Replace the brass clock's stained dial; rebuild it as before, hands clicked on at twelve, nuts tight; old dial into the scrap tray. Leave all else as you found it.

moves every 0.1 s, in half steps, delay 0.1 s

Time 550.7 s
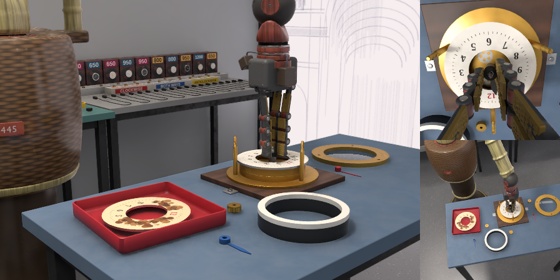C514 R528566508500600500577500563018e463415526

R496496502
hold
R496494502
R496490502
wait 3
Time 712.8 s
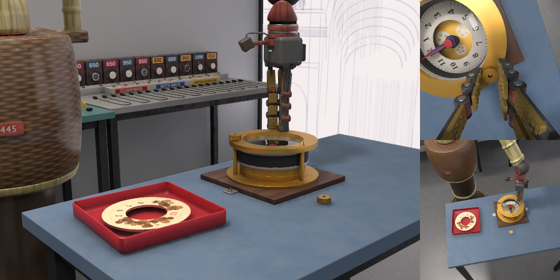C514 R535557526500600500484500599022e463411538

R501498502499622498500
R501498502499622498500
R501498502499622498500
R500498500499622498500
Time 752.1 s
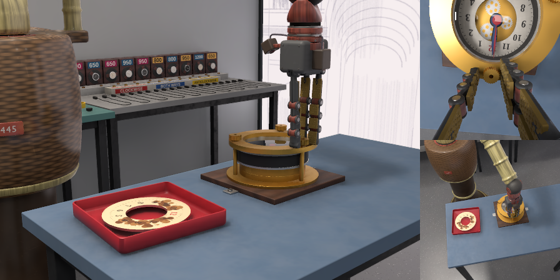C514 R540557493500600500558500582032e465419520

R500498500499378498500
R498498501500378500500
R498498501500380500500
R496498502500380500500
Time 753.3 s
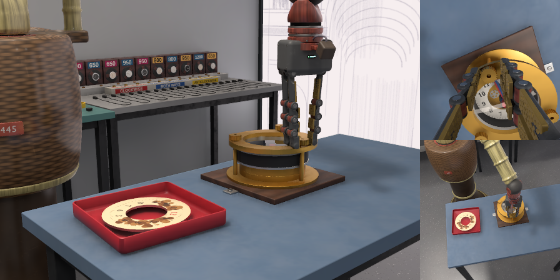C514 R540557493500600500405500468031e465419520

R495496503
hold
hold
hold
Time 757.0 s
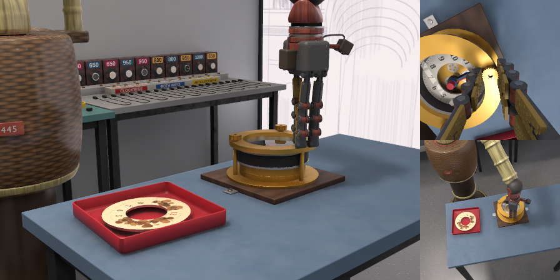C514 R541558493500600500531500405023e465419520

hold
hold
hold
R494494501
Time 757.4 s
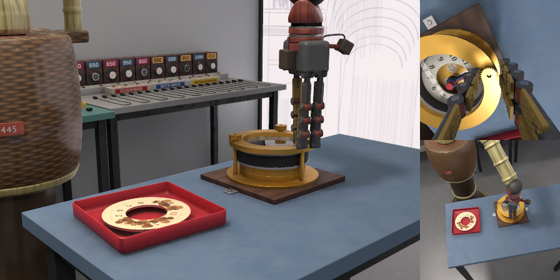C514 R541558493500600500530500405033e465419520

R494488501
R494480501
R493472504499494498503
R476466511500472500500
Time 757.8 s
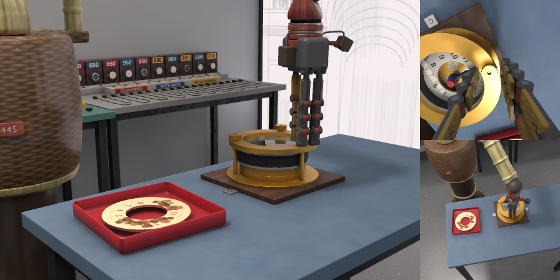C514 R540555493500600500531500405034e464417520

R453464519498446501500
R426474527498428501500
R404488534500420500500
R395496537500418500500
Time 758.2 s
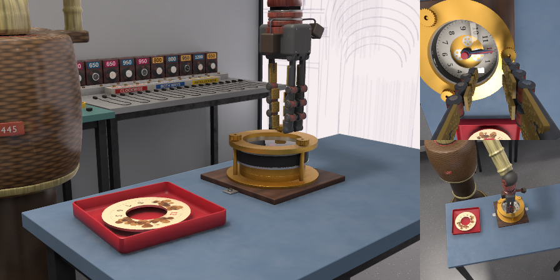C514 R529550497500600499566499425037e458408523

R401500535501420502500
R422510528501430502500
R449522519501444502500
R475526509501468502500
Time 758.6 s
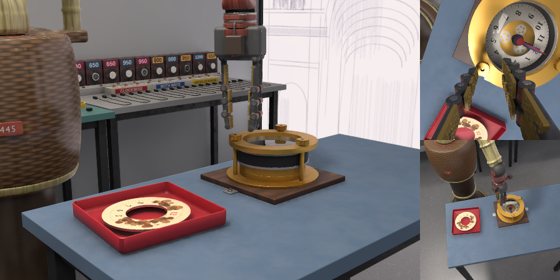C514 R511552504501600500596499470037e450399526

R490522503501490502477
R498514501
R496508502
R496502502
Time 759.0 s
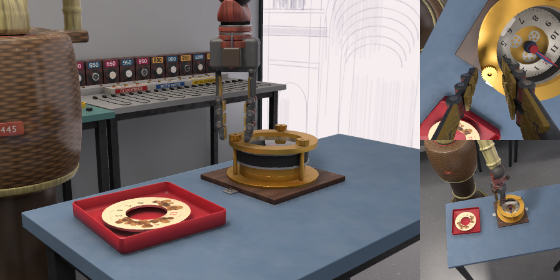C514 R509557504500600500598500479037e451401525

hold
hold
hold
hold
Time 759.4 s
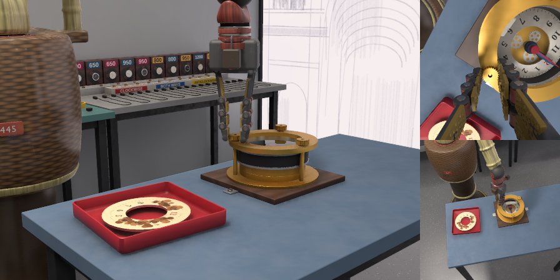C514 R509557504500600500598500479023e451402525

hold
hold
hold
R499496498
hold
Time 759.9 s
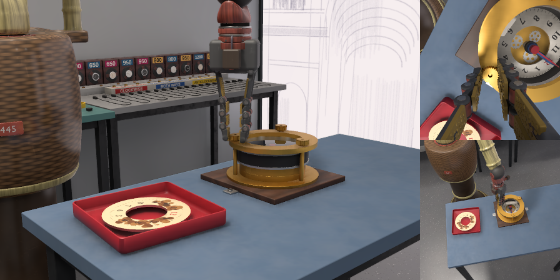C514 R509557504500600500598500479022e451402525

hold
R499496498500538500500
R500496500500576500500
R500496500499594498500
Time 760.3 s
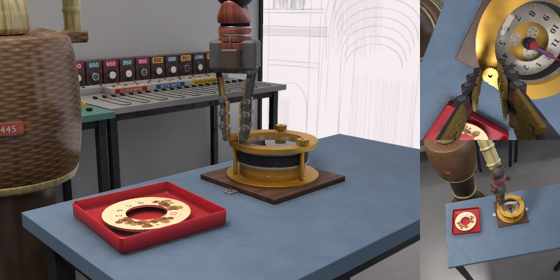C514 R509557504500600500592500462022e451402525

R499496498497596499500
R499496498497598499500
R499496498499592498500
R499496498499560498500
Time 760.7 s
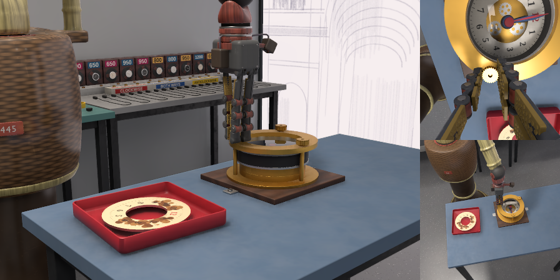C514 R509557504499600500547500412022e451402525

hold
hold
hold
R499496498500502500512
hold
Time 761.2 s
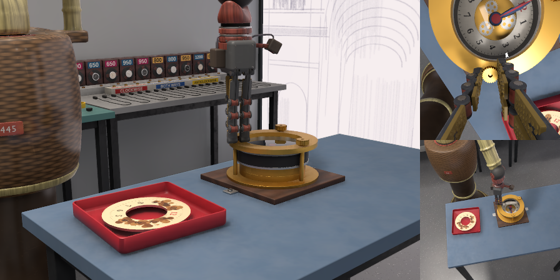C514 R509557504500600500532500405022e451402525

hold
hold
hold
hold
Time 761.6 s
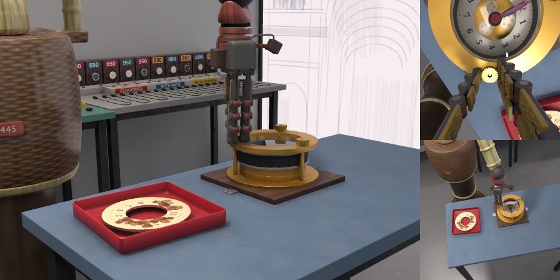C514 R509558504499600500532501405030e451402525

hold
hold
R495492503
R496486502
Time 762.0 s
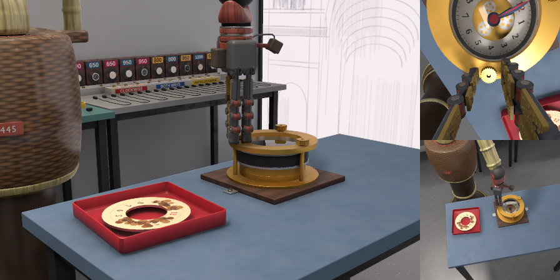C514 R509557504500600500531500405034e451402525

R496478502
R496472500
R491454500
R483436498
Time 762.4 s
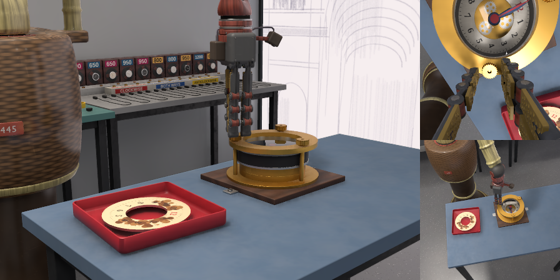C514 R509553504500600500531500405034e450399525

R466422496
R448420492
R436424491
R437432489
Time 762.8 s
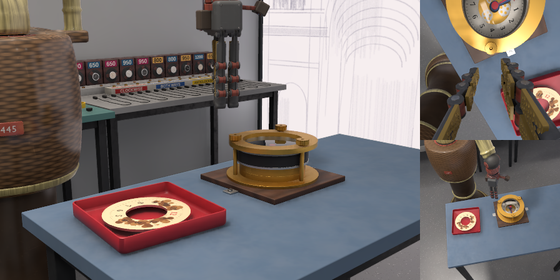C514 R501538503500600500531500405034e440388527

R450448491
R466464496
R483482498
hold
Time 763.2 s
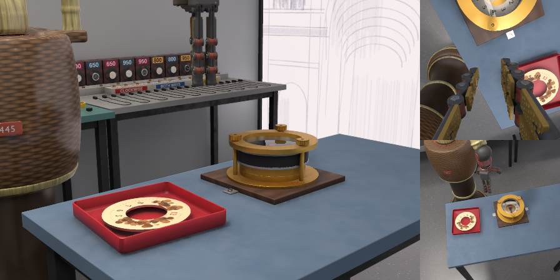C514 R492528501500600500531500405034e429379529

hold
R496496502
hold
hold
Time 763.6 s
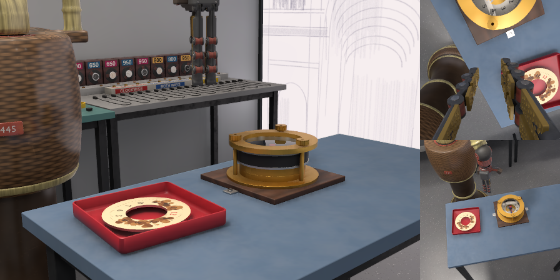C514 R492528501499600500531500405034e429379529

R495496503
hold
hold
R496496500
hold
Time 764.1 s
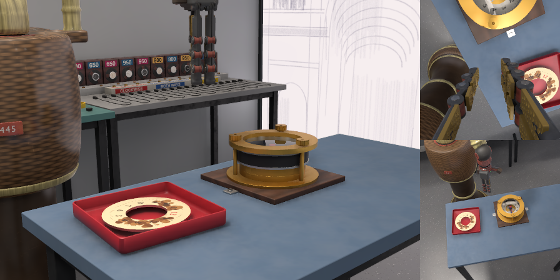C514 R492528501499600500531500405034e428379529

hold
hold
hold
hold
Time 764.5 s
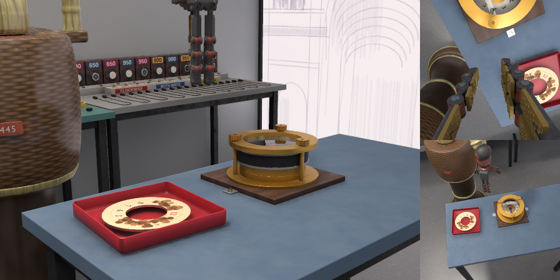C514 R492528501499600500531500405034e428378529

hold
hold
hold
hold
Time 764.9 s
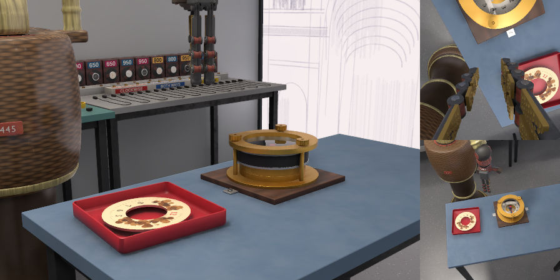C514 R492528501499600500531500405034e428378529

hold
hold
hold
hold
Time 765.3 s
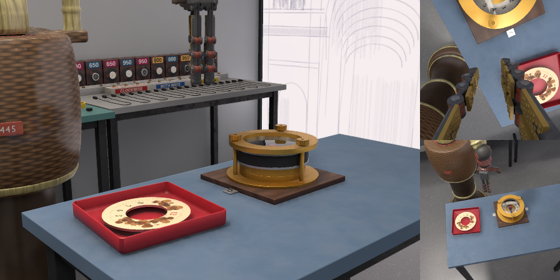C514 R492528501499600500531500405034e428378529

done
